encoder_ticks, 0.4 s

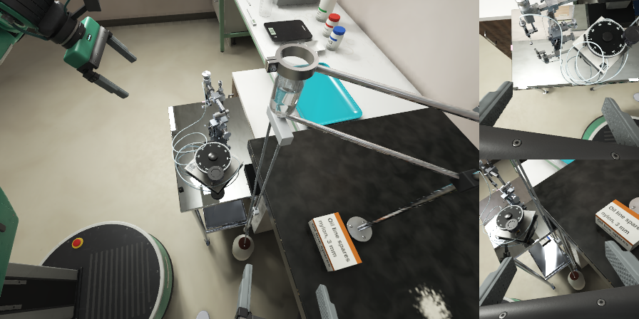R joints 60 44 -38 104 -89 73 -11, 636 -154 993, 32 73 -61, 88 -46 -9, 110. L joints -17 83 47 143 -93 92 33, 401 387 994, 52 -1 -85, -22 -97 -12, 110. Torso joints 496. Camera 549 -134 1381, 16 48 -86, 97 -24 5
2736,2546,1614,3236,1032,2877,1923,110,1856,2996,2585,3673,984,3097,2429,110,496

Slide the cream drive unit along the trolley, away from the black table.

2741,2544,1616,3235,1033,2882,1926,110,1862,3001,2589,3668,994,3100,2428,110,481
